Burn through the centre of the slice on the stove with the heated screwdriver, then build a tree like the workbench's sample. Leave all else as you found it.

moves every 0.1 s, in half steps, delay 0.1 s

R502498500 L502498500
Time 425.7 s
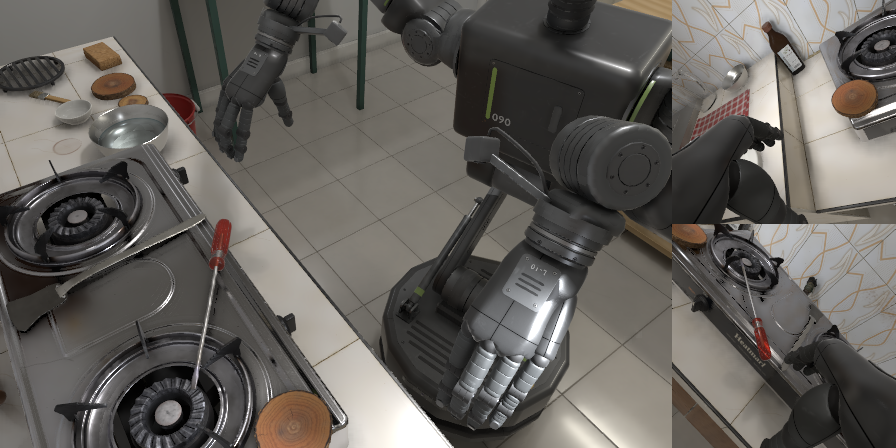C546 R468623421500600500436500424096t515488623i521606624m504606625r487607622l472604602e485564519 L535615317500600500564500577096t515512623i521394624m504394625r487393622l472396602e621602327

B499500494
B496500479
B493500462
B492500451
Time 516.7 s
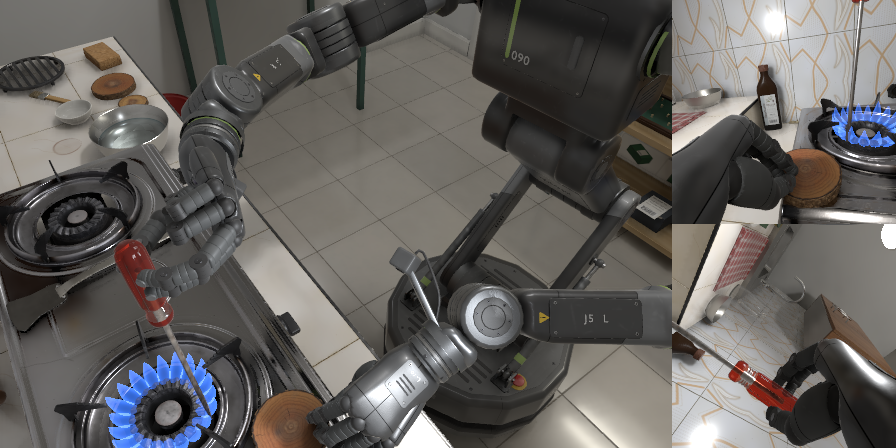C546 R458585320439504421579499439017t517531624i524564626m506563625r490543556l478541551e493594444 L494645314435576500545538581000t514458623i522449626m504450625r487450622l472447609e616619338

R502492504508500510500
hold
R500496504504500502500
Rt499524491
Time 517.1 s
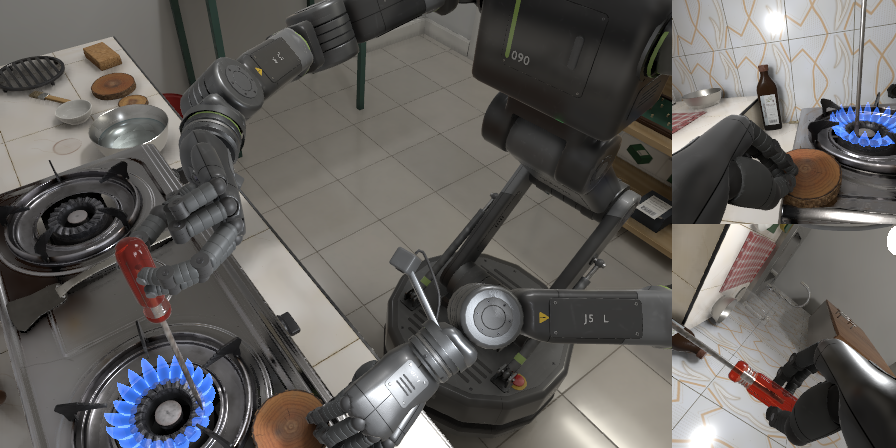C546 R458585320439505421579505439017t517531624i524564626m506563625r490543556l478541551e493591445 L494645314435576500545538581000t514458623i522449626m504450625r487449622l472447609e616619338

hold
hold
hold
hold
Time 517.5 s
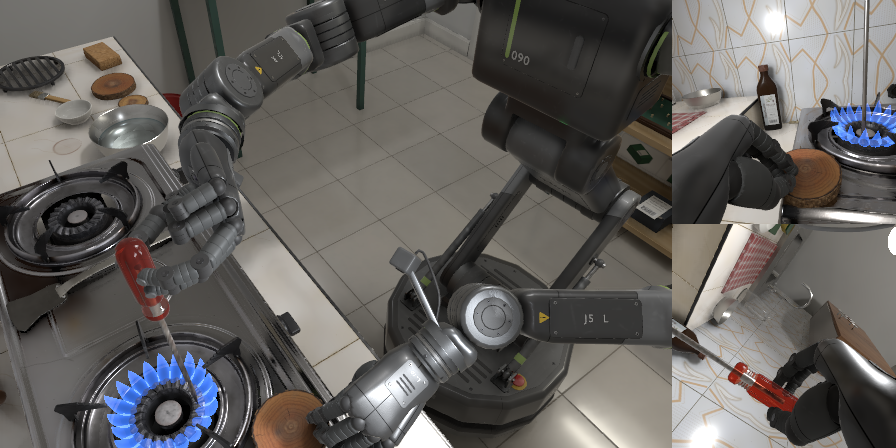C546 R458584320439505421579506439017t516531624i524563625m506563625r490543556l478541551e493591444 L494645314435576500545538581000t514458623i522449626m504450625r487449622l472447609e616619338

hold
hold
hold
hold
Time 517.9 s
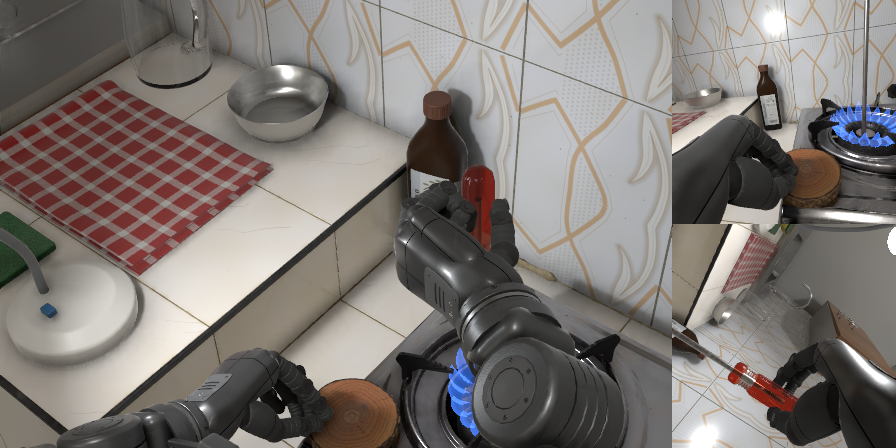C543 R519635399538505592408506538017t516531624i524563625m506563625r490543556l478541551e517642270 L482696395563576516478538410000t514458623i522449626m504450625r487449622l472447609e371670341

hold
hold
hold
hold
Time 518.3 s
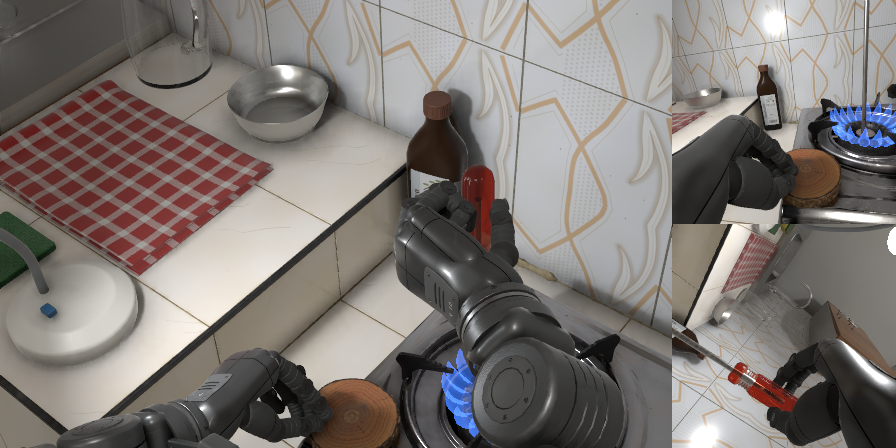C543 R519635399538505592408506538017t516531624i524563625m506563625r490543556l478541551e517642270 L482696395563576516478538410000t514458623i522449626m504450625r487449622l472447609e371670341

Li500503499
hold
hold
hold
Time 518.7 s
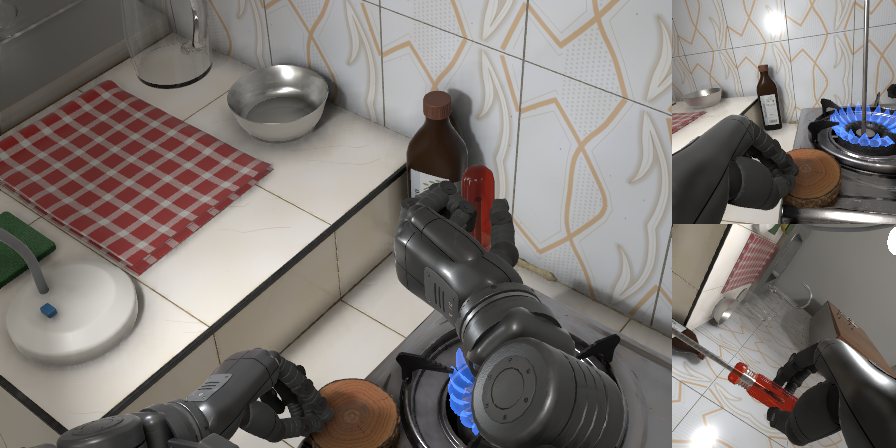C543 R519635399538505592408506538017t516531624i524563625m506563625r490543556l478541551e517642270 L482696395563576516478538410000t514458623i522449626m504450625r487449622l472447609e371670341

hold
hold
hold
hold
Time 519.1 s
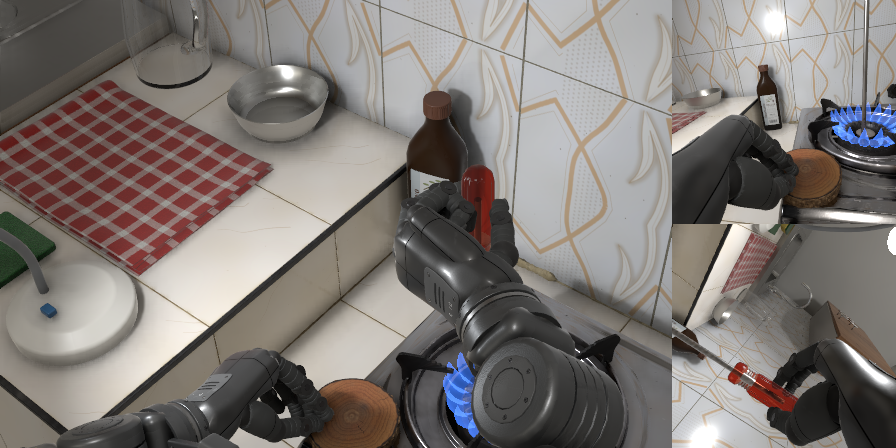C543 R519635399538505592408506538017t516531624i524563625m506563625r490543556l478541551e517642270 L482696395563576516478538410000t514458623i522449626m504450625r487449622l472447609e371670341

Li499503499
hold
hold
hold
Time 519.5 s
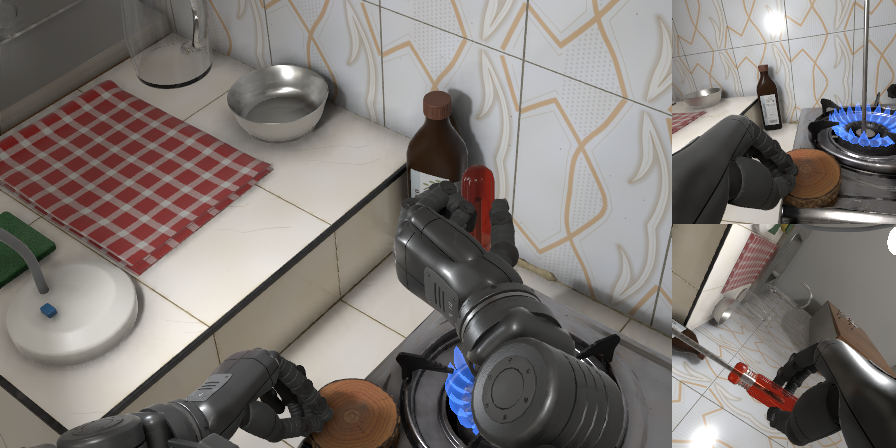C543 R519635399538505592408506538017t516531624i524563625m506563625r490543556l478541551e517642270 L482696395563576516478538410000t514458623i522449626m504450625r487449622l472447609e371670341

hold
hold
Rt499524491
hold
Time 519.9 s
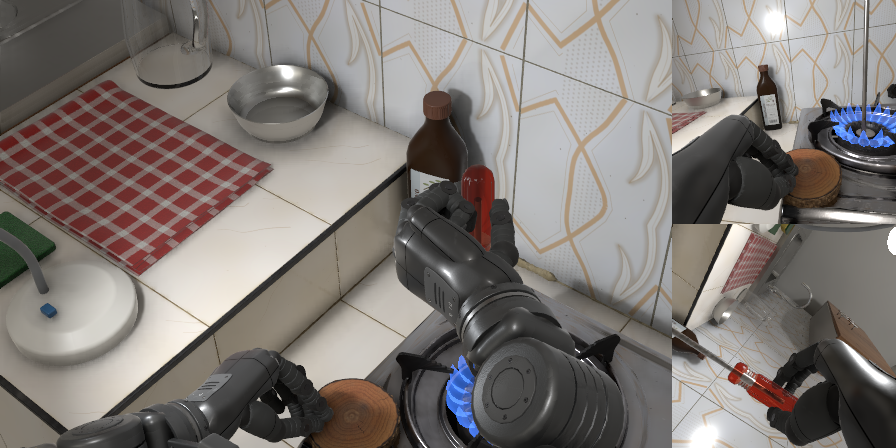C543 R519635399538505592408506538017t516531624i524563625m506563625r490543556l478541551e517642270 L482696395563576516478538410000t514458623i522449626m504450625r487449622l472447609e371670341

hold
hold
hold
hold
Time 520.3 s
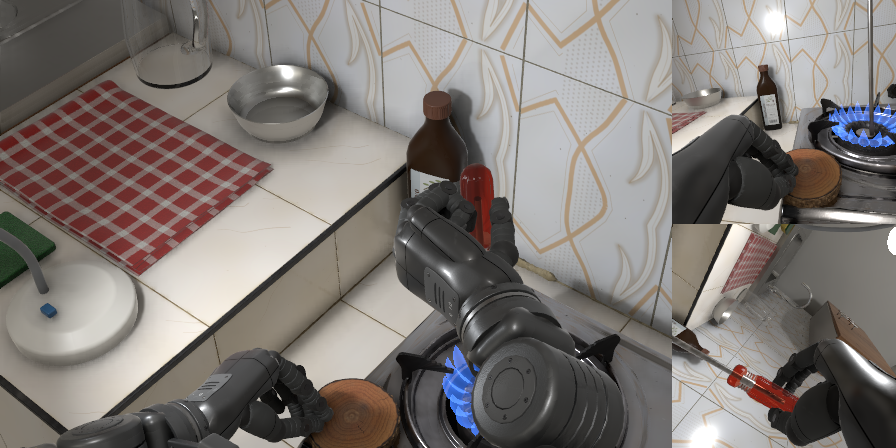C543 R519635399538505592408506538017t514531624i524563625m506563625r490543556l478541551e517642270 L482696395563576516478538410000t514458623i522449626m504450625r487449622l472447609e371670341

hold
hold
hold
hold
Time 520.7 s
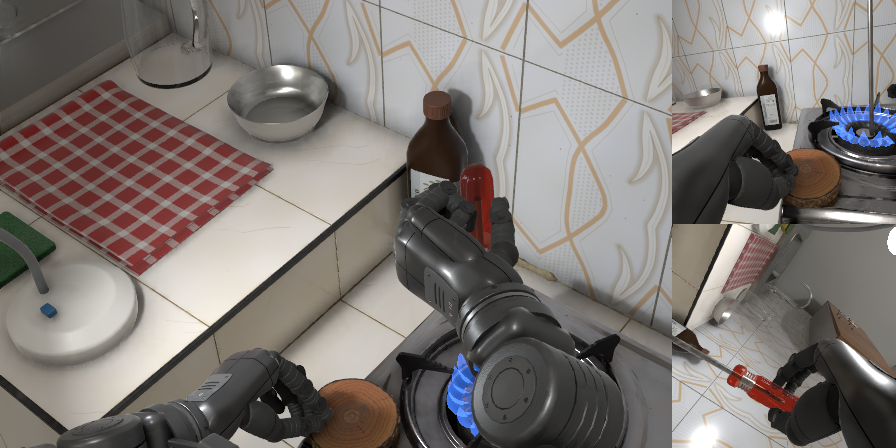C543 R519635399538505592408506538017t514531624i524563625m506563625r490543556l478541551e517642270 L482696395563576516478538410000t514458623i522449626m504450625r487449622l472447609e371670341

hold
Rt502524492
hold
hold
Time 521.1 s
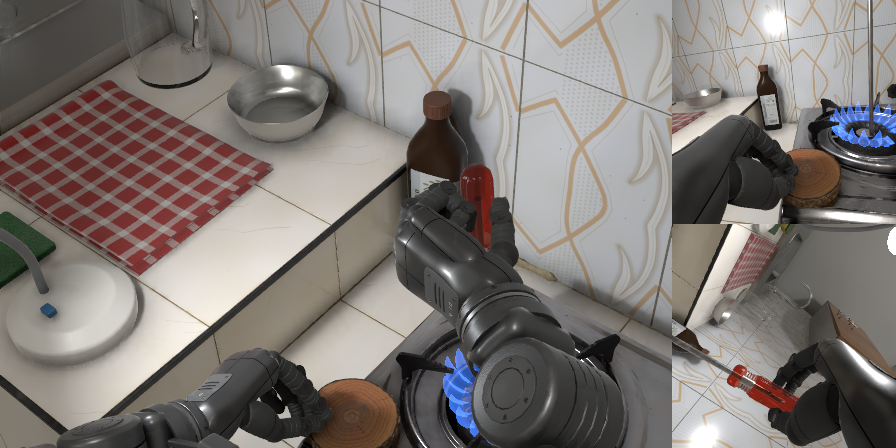C543 R519635399538505592408506538017t515531624i524563625m506563625r490543556l478541551e517642270 L482696395563576516478538410000t514458623i522449626m504450625r487449622l472447609e371670341

hold
hold
hold
hold
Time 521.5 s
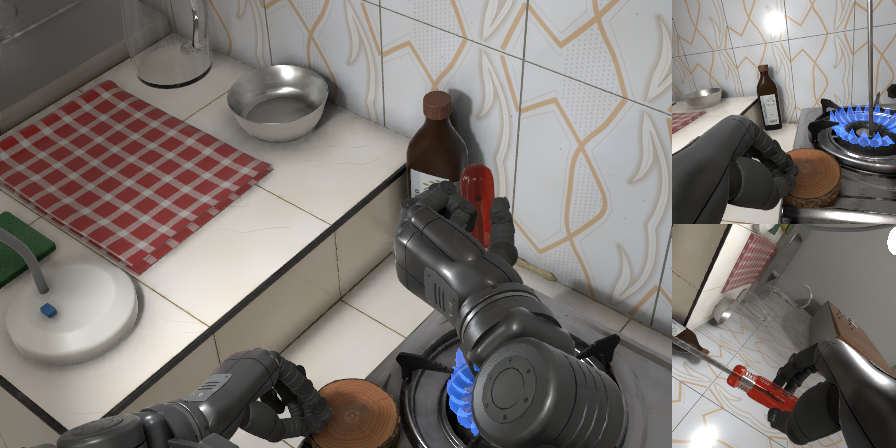C543 R519635399538505592408506538017t515531624i524563625m506563625r490543556l478541551e517642270 L482696395563576516478538410000t514458623i522449626m504450625r487449622l472447609e371670341

hold
hold
hold
hold
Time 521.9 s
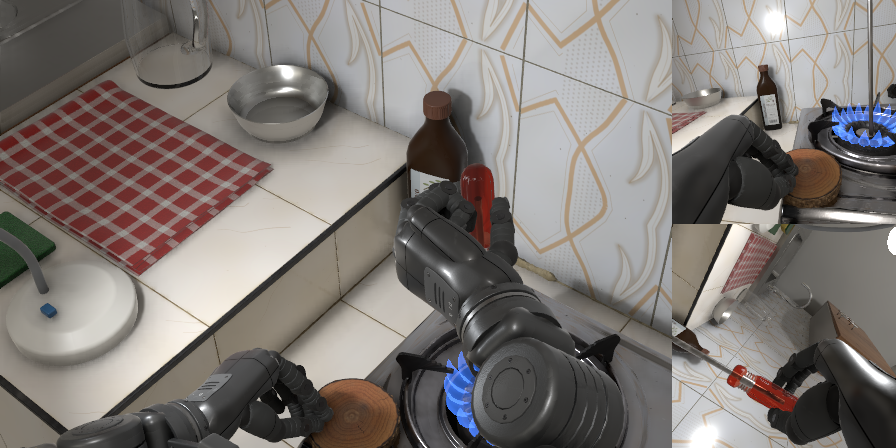C543 R519635399538505592408506538017t515531624i524563625m506563625r490543556l478541551e517642270 L482696395563576516478538410000t514458623i522449626m504450625r487449622l472447609e371670341

hold
Li500502499
hold
hold
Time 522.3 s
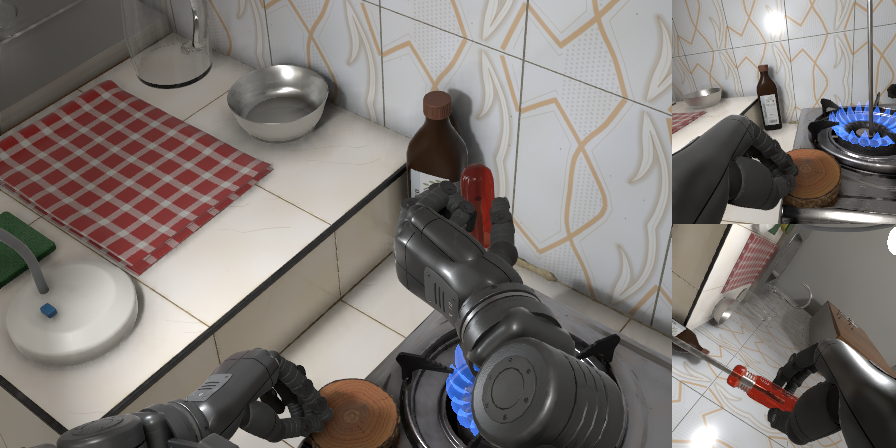C543 R519635399538505592408506538017t515531624i524563625m506563625r490543556l478541551e517642270 L482696395563576516478538410000t514458623i522449626m504450625r487449622l472447609e371670341

hold
hold
hold
hold
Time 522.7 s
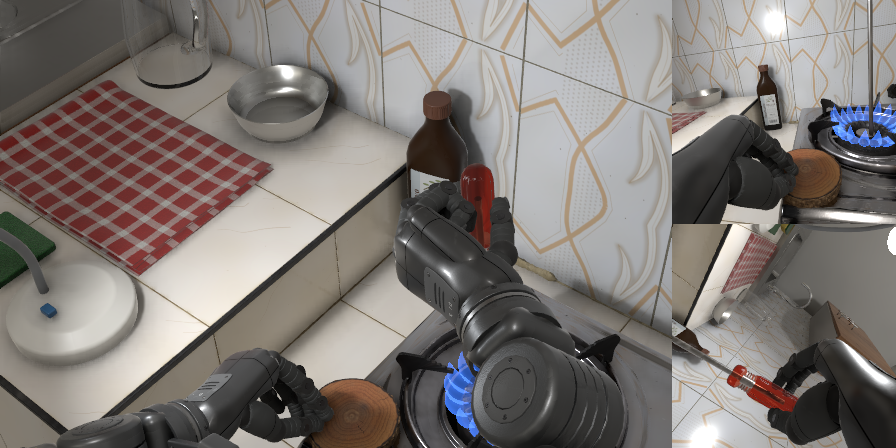C543 R519635399538505592408506538017t515531624i524563625m506563625r490543556l478541551e517642270 L482696395563576516478538410000t514458623i522449626m504450625r487449622l472447609e371670341

Li499503499
Rt503524491
hold
hold
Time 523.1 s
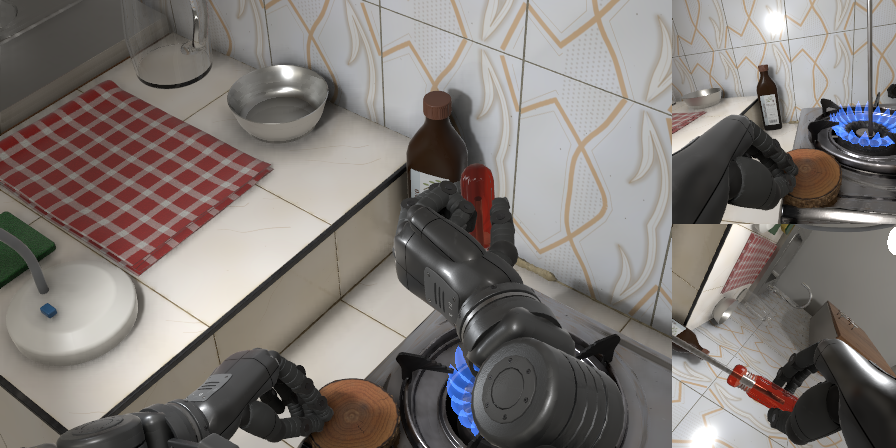C543 R519635399538505592408506538017t515531624i524563625m506563625r490543556l478541551e517642270 L482696395563576516478538410000t514458623i522449626m504450625r487449622l472447609e371670341

hold
hold
hold
hold
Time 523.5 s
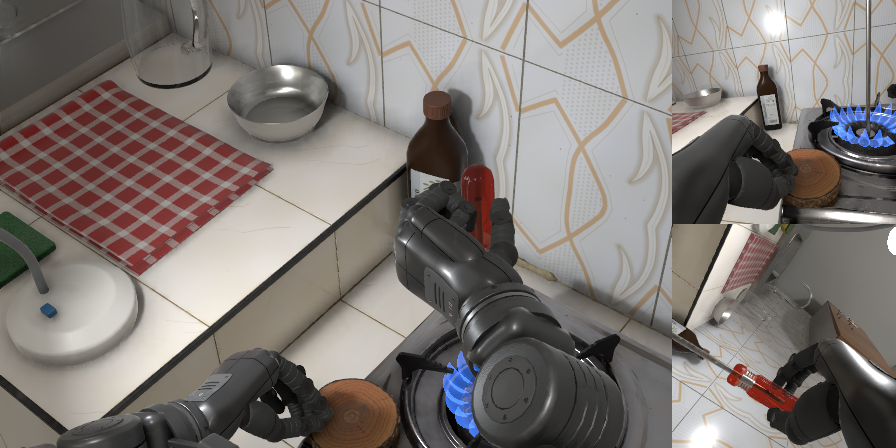C543 R519635399538505592408506538017t515531624i524563625m506563625r490543556l478541551e517642270 L482696395563576516478538410000t514458623i522449626m504450625r487449622l472447609e371670341

hold
hold
hold
hold
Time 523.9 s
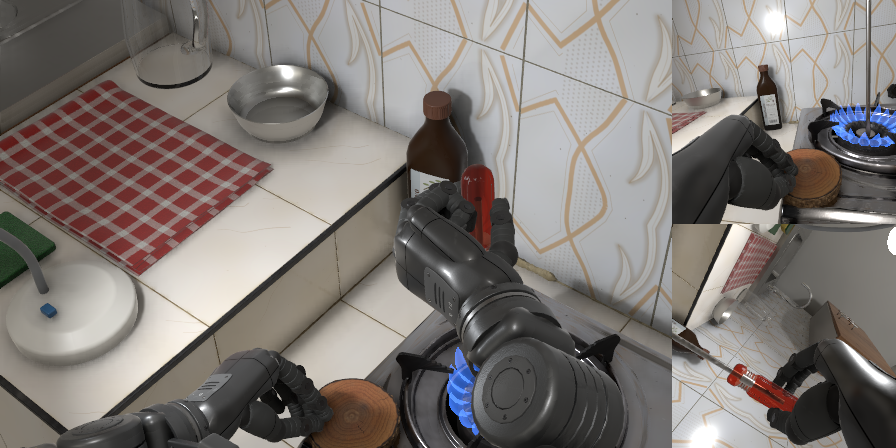C543 R519635399538505592408506538017t515531624i524563625m506563625r490543556l478541551e517642270 L482696395563576516478538410000t514458623i522449626m504450625r487449622l472447609e371670341

hold
hold
hold
hold
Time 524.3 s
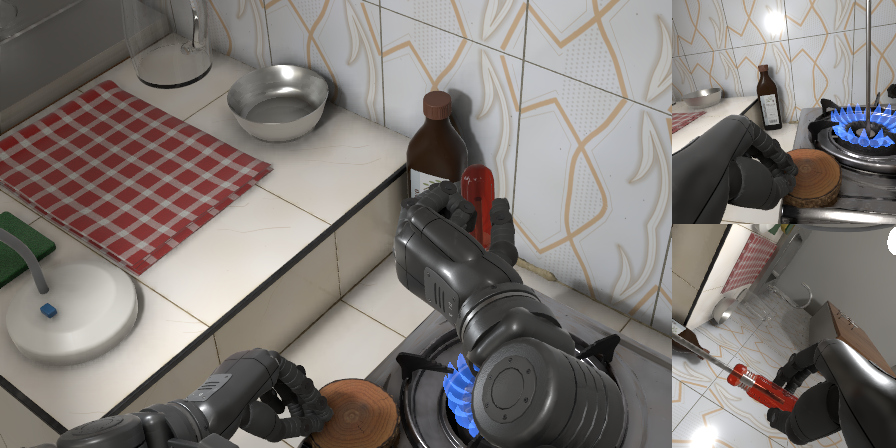C543 R519635399538505592408506538017t515531624i524563625m506563625r490543556l478541551e517642270 L482696395563576516478538410000t514458623i522449626m504450625r487449622l472447609e371670341

hold
hold
hold
hold
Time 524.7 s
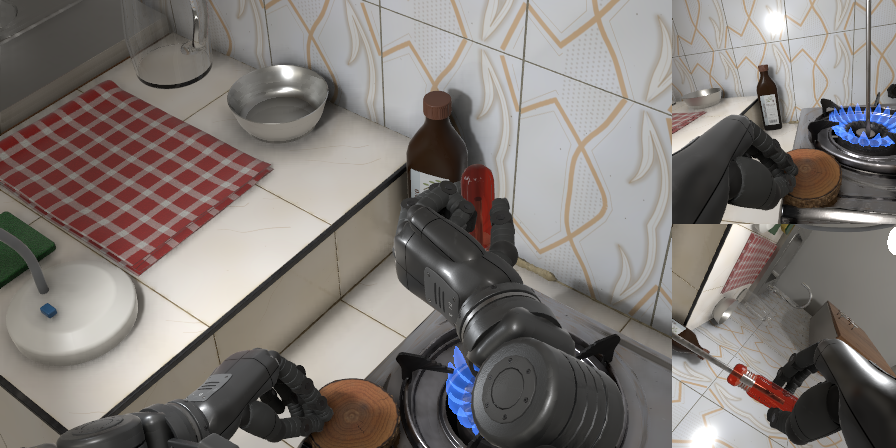C543 R519635399538505592408506538017t515531624i524563625m506563625r490543556l478541551e517642270 L482696395563576516478538410000t514458623i522449626m504450625r487449622l472447609e371670341

hold
hold
hold
hold
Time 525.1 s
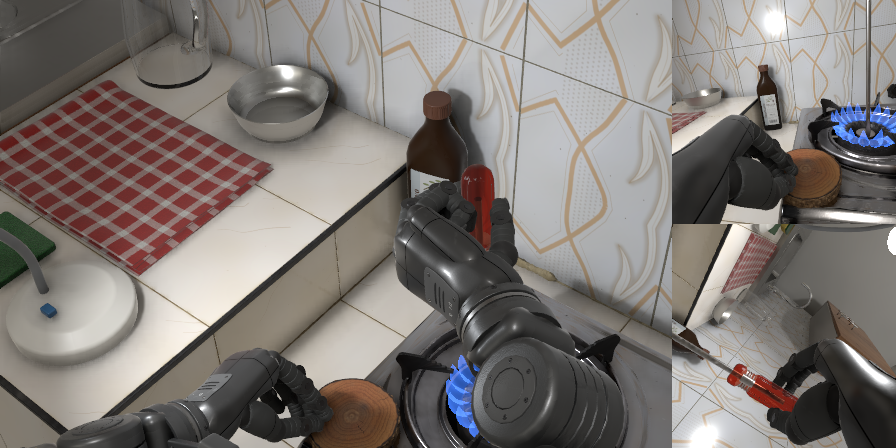C543 R519635399538505592408506538017t515531624i524563625m506563625r490543556l478541551e517642270 L482696395563576516478538410000t514458623i522449626m504450625r487449622l472447609e371670341

hold
hold
hold
R501500498507500506500
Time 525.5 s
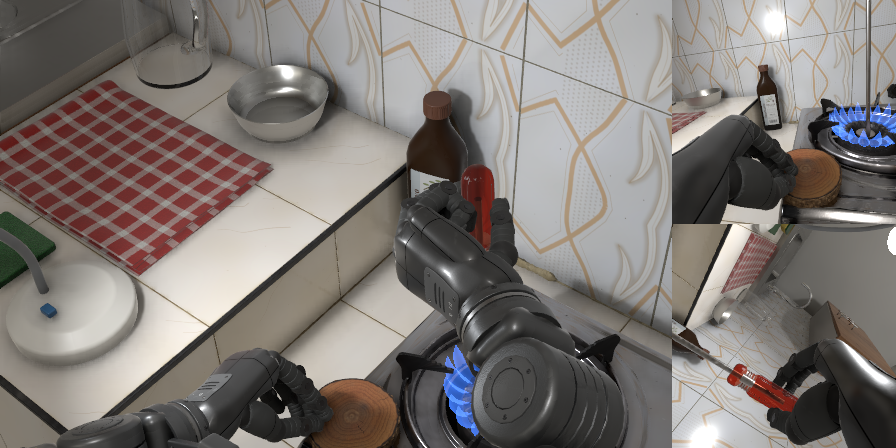C543 R519635399538505592408506538017t515531624i524563625m506563625r490543556l478541551e517642270 L482696395563576516478538410000t514458623i522449626m504450625r487449622l472447609e371670341

R501500498509500511500
R501502496506500510500
hold
hold
